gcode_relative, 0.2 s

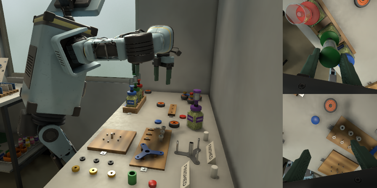R 388 -392 264, -1 1 -100, 0 -100 -1, 80. L 472 -14 228, 0 -1 -100, -9 -100 1, 39. Base. Camera -266 -1178 494, 54 80 -28, 83 -56 0

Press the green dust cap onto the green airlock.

T2 G91 G1 X4.4 Y-0.2 Z5.0 A0.0 B0.0 C0.0 S28.3
